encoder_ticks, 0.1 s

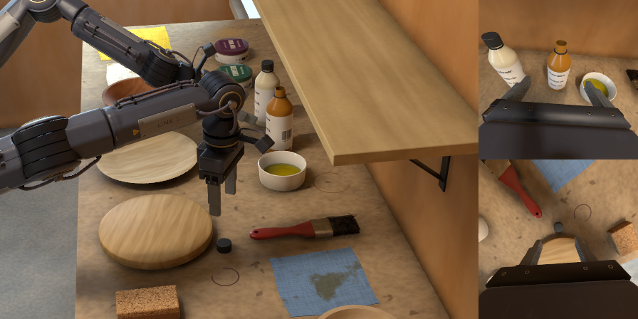R joints 6 60 40 39 -53 95 -132, 649 -196 122, 0 0 -100, -50 -86 0, 66. L joints 10 51 28 78 -116 30 85, 755 161 122, 87 0 -50, 0 -100 0, 110. Torso joints 500. Camera 491 -1422 975, 13 84 -53, 99 -16 -1
2120,2725,2509,2497,1445,3125,542,66,2162,2624,2370,2940,728,2391,3015,110,500

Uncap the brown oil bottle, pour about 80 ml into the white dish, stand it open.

2120,2726,2508,2497,1445,3125,542,66,2165,2561,2382,3003,758,2406,3012,110,500
